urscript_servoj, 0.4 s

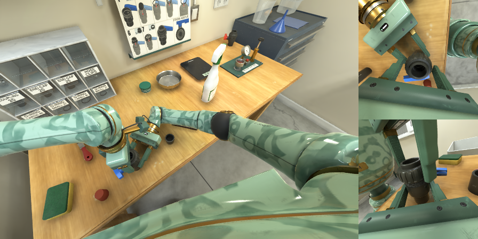R joints 56 3 -79 51 -79 106 -142, 331 94 44, -76 63 -15, 64 77 -1, 53. L joints 82 33 -94 128 107 -107 39, 328 97 90, 0 -1 -100, -100 0 0, 76. Torso joints 355. Base. Head -17 54. Camera 130 -22 531, 56 -17 -81, -30 -96 0
servoj([0.9724, 0.0469, -1.3786, 0.8816, -1.3818, 1.8445, -2.4732]) # right
rq_move(131) # right
servoj([1.4283, 0.5752, -1.6337, 2.2305, 1.8750, -1.8656, 0.6852]) # left
rq_move(80) # left
set_torso([0.355])
set_base([0.000, 0.000, 0.0000])
set_head([-0.3007, 0.9490])

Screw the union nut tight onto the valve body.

servoj([0.9715, 0.0443, -1.3804, 0.8745, -1.3829, 1.8468, -2.4802]) # right
rq_move(163) # right
servoj([1.5032, 0.5670, -1.7143, 2.2297, 1.8566, -1.7776, 1.5453]) # left
rq_move(112) # left
set_torso([0.356])
